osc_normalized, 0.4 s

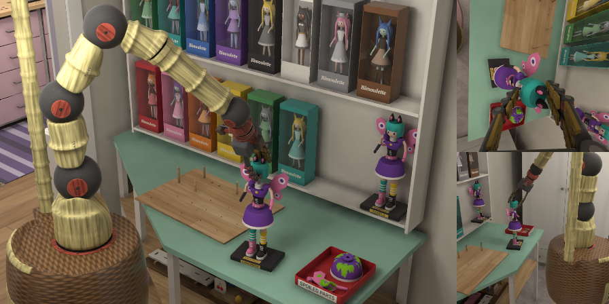R 575 -32 1117, 44 31 -84, 69 48 54, 59. Base. Camera -323 -1654 2064, 40 81 -44, 90 -44 -1

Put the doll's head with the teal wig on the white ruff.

[0.000, -0.001, -0.060, 0.000, 0.000, 0.000, 0.16, 0.000, 0.000, 0.000]
